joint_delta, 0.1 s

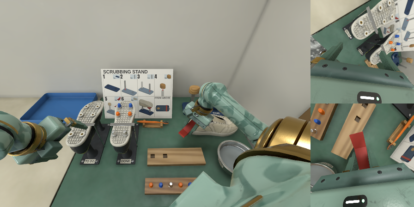R joints -13 44 23 124 109 -126 -41, 314 -392 937, 14 25 -96, 98 12 17, 29. L joints 108 29 -109 117 87 -63 123, 465 28 1060, 37 -33 -87, 10 -92 39, 110. Torso joints 382. Base. Head -38 42. Camera 117 -51 1425, 59 -45 -67, -61 -79 0

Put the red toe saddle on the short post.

R500492552473484526514490 B500500500
